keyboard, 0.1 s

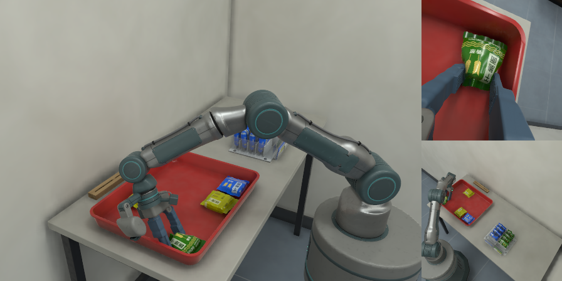R -106 749 778, 36 89 -29, -49 -9 -87, 50. Base. Camera 770, 1 46 89, 100 -2 0

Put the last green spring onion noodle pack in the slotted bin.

> r1 x7
